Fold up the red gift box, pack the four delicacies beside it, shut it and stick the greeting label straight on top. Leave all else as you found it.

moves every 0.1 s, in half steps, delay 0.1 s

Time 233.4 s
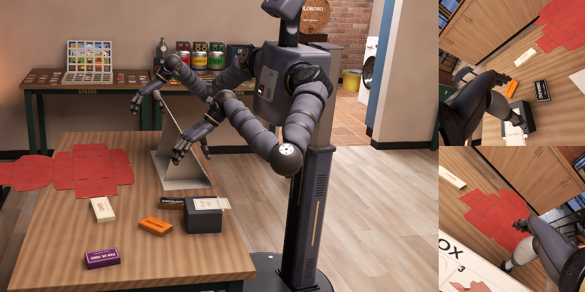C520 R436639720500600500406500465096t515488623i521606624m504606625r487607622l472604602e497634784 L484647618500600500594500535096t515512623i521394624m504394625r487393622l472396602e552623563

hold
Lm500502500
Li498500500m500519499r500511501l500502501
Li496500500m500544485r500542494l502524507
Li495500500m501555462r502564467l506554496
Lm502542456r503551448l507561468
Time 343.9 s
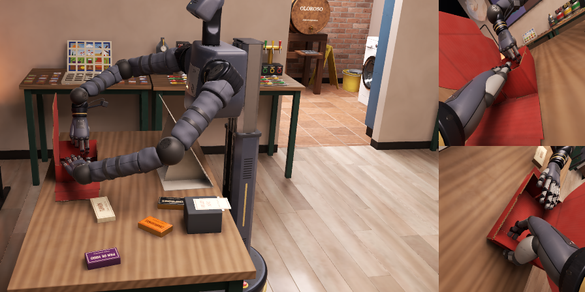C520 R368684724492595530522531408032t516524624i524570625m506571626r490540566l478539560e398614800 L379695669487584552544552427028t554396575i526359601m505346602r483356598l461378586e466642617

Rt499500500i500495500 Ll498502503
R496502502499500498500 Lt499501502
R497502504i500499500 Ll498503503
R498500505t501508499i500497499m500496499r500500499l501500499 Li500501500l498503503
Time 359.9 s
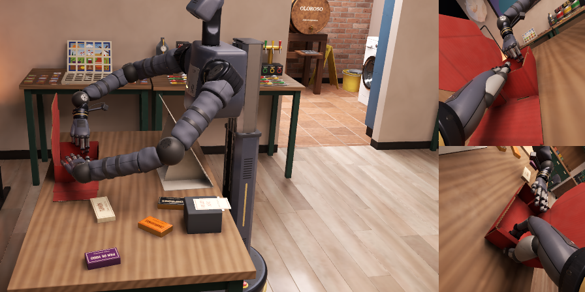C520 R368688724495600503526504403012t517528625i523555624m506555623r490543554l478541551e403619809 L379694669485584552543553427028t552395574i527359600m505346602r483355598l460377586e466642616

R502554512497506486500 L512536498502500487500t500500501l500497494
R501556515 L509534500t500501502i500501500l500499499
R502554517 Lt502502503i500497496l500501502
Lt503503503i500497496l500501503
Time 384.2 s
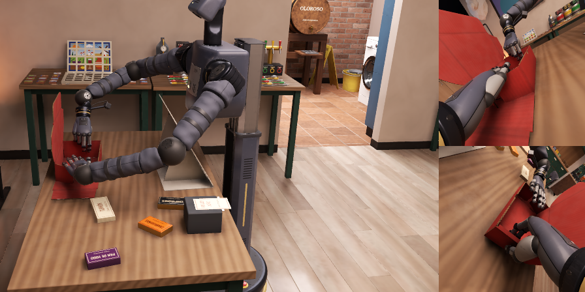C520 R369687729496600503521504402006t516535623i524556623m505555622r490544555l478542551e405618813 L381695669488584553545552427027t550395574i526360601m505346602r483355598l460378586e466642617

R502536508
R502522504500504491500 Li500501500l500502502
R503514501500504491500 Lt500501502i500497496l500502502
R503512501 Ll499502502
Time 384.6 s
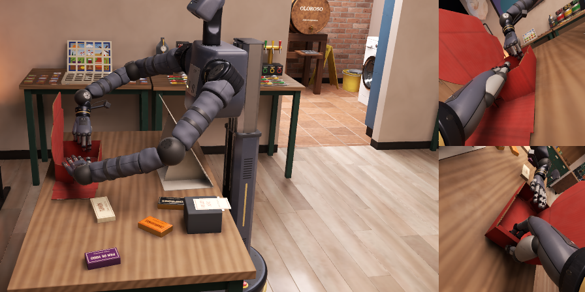C520 R369686729497600505521506402004t515536623i523554623m505554621r490544555l478542551e405618812 L380695669489584553545552427026t551395573i526361603m505346602r483355598l461378586e466642617

R503514501t505534483i498490496m501492496 Ll498501501
R503522501t505533484i498491496 Ll498501501
R503530501497502495500t504532485m500493496 L504526498
R502538504t504530486i498493497m500494497 Li500501500
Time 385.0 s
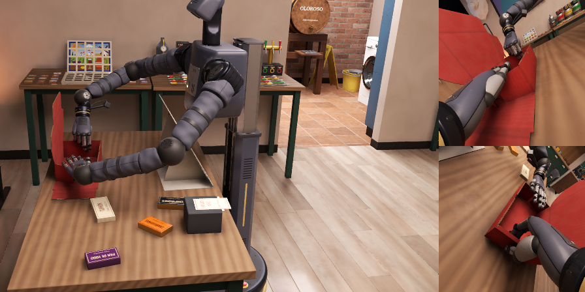C520 R369686729497600504520505402004t515535623i523554623m506553621r490544555l478542551e405618812 L380695669488584553545552428027t551394574i526359600m505346602r483355598l461378585e466642617

R502542504t503528487i498494497m500495497 Li500497496
R503542505t503528488m500496498 Ll499501502
R503542505
Rt504531486i499493497m499495497 Lt500502503
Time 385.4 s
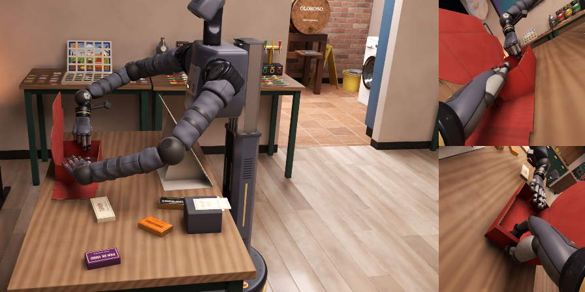C520 R369687729497600504520505402004t515534623i522554622m506553621r490544555l478542551e405618812 L380695669489584553545552427027t550394574i526359600m505346602r483355598l460376583e466642617

Rt504533485i499492497m500494497 Li500501500l499503504
Rt504534483i499491496m500493496 Li501498497
R502544508t502523491i499494498m500496498 L500528500i501497496
R502546508501502493500t500506498i500499499m499499499 Lt501501501l499503504
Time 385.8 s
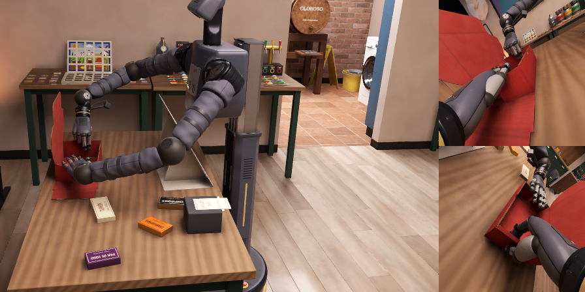C520 R369687729496600504520505402004t515534623i522553622m506553621r490544555l478542551e405618812 L380695669488584553545552427027t549395575i526360602m505346602r483355598l460375583e466642617

R501550511t500499500i500501500m499500500
R502554512502502492500t500501500r500500501 Ll499504504
R501554515r500500501
R501552518t500504500i501508503m501507504r500498514l501497509 Li500497496
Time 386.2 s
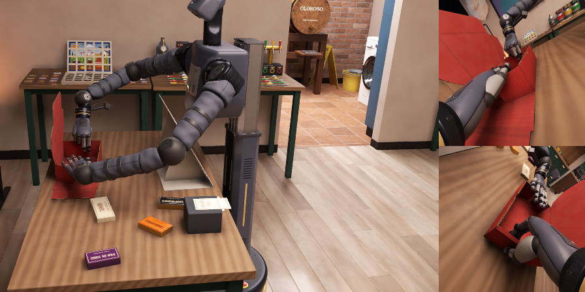C520 R369688728496600505520506402010t515529624i522554622m505553621r490542551l478542551e405619811 L380695669488584553545552427027t549395574i527360601m505346602r483355598l459377585e466642617

R501552520t500511498i501505502m501504503r500498514l501497508 Lt501501501l500504504
Rt501519495i500499500m500500501r500499512l501499504
R501554520t500504500i501501501m500503502 Ll500504504
Rr500499513l501500502 Ll500504504
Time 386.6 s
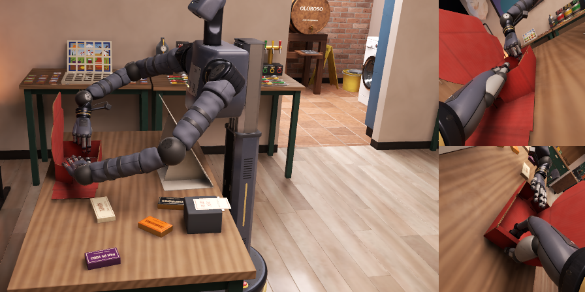C520 R369688728494600505520506402011t516530625i523557624m506556623r490541552l478539557e405619812 L381695669489584553545552427027t549394574i526359601m505346602r483355598l460379586e466642617

Rt499504499r500499514 Ll500503504
Rt499505499r500500516l500500502
Rt499506499r500500518l500500501 Li500501500l500502503
Rt499507499r500501519 Li500497496l500501502
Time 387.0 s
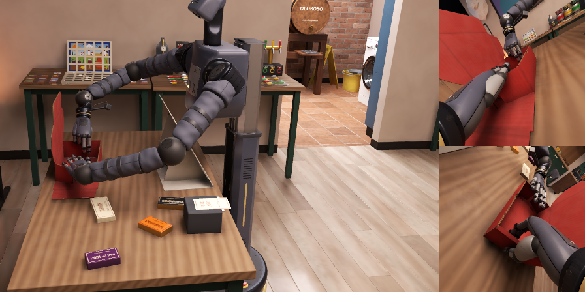C520 R369687728494600504520505402015t515530625i524560625m506560626r490540553l478539559e405619812 L381695669488584553545552427027t549395574i526360601m505346602r483355598l460378586e466642617

Rt499507498r500501520
Rt499502498i500505500m500505500r499502521l501500500 Ll500502502
R501558515500500487500t499493498i500512500m500512500r499502521 Ll500505505
R503560514497500486500t500491498r499503522 Lt501500501l500506506
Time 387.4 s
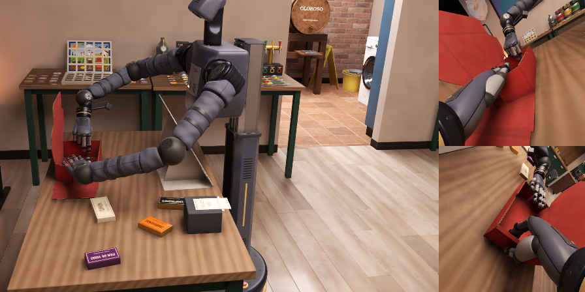C520 R369687729494600503520504402017t515530625i524563625m506563626r490540556l478539560e406619813 L381695669488584553544552427027t549395574i526359601m505346602r483355598l461376585e466642617

R502560512496500484500t500491499 Li500501500l499501500
R501560511493500483500t501495501r499503522e505522493 Li501497496l499497496
R502562508493500483500r499504522 Lt500502502l499496495
R502562508494500485500r499504521 Lt501502503l499496494
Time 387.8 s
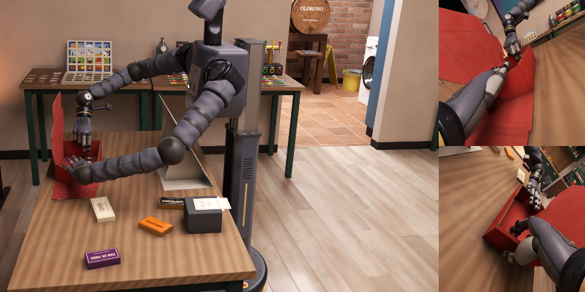C520 R369687728495600494520495402036t515521624i524572625m506572626r490541558l479539560e407620814 L381695669490584553546551428026t551394573i526360601m505346602r483355598l461382591e466642617

R503564505496500484500 Ll500496494
R503568505498500483500 Lt502503503i500501500l500496494
R503570505500498484500r500504521 Li500497496l500497494
R503572505 Lt501503503l499497496
